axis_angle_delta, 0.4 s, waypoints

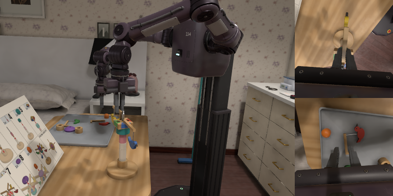R 454 -345 112, 0 0 -100, 30 96 0, 23. L 539 163 245, 0 -1 -100, -100 -1 0, 9. Base. Camera 852 976 520, -46 -85 -25, -89 46 4

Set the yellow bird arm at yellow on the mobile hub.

right position: 0.0 0.1 0.0; rotation: 0.07 1.00 -0.04 0.1
left position: 0.0 -0.1 -1.0; rotation: 0.71 0.58 -0.39 0.5; gripper: 0.0
base: 0.0 0.0 0.0
